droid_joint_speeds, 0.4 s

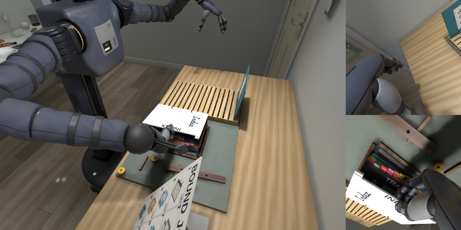R joints 94 74 -113 96 137 -62 94, 477 -274 102, 3 99 -15, -3 -15 -99, 1, tips 16 38 125, 26 53 125, 8 54 126, -10 40 59, -20 35 60. L joints 59 62 -30 116 64 -97 37, 514 324 249, 0 0 -100, -100 0 0, 96, tips 15 12 123, 21 -106 124, 4 -106 125, -12 -107 122, -28 -104 102. Torso joints 635. Base. Camera 634 -723 578, -23 72 -65, 96 29 -2

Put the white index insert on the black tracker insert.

[0.27, -0.05, -0.08, 0.27, -0.76, -0.05, 0.71, 0.94, 0.000, -0.007, -0.001, 0.000, 0.006, 0.001, 0.001, 0.005, 0.001, 0.000, 0.000, 0.000, 0.001, -0.004, 0.001, 0.01, -0.01, -0.01, 0.00, 0.00, -0.01, 0.01, 0.00, 0.000, 0.000, 0.000, 0.000, 0.000, 0.000, 0.000, 0.000, 0.000, 0.000, 0.000, 0.000, 0.000, 0.000, 0.000, 0.000, 0.000, 0.000, 0.000]
